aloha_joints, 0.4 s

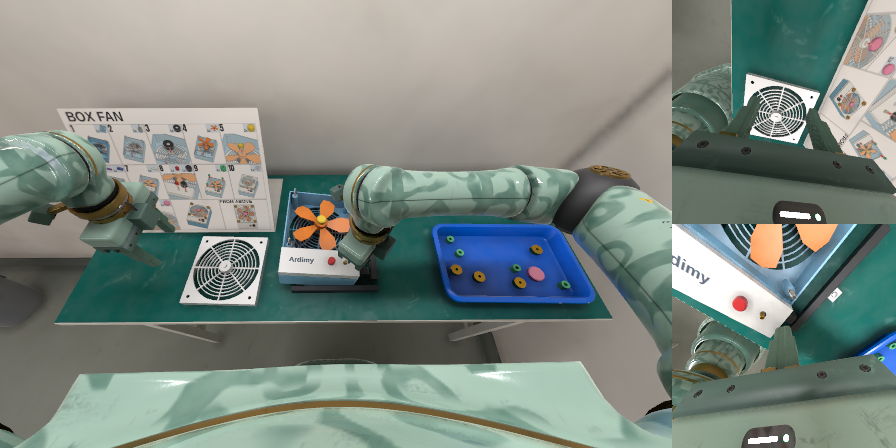R joints 75 26 -87 120 105 -115 82, 355 -62 101, 0 0 -100, 76 -65 0, 0. L joints 50 74 -50 126 112 -111 -7, 377 341 141, -1 -1 -100, 100 -2 -1, 65. Torso joints 293. Base. Camera 153 -1 563, 53 -1 -85, -2 -100 0
[0.871, 1.286, -0.865, 2.197, 1.958, -1.939, -0.130, 0.59, 1.303, 0.450, -1.523, 2.099, 1.838, -2.009, 1.428, 0.00, 0.293, 0.000, 0.000, 0.000]

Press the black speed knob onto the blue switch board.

[0.871, 1.286, -0.865, 2.197, 1.958, -1.939, -0.130, 0.59, 1.333, 0.448, -1.522, 2.109, 1.874, -2.016, 1.445, 0.00, 0.293, 0.000, 0.000, 0.000]
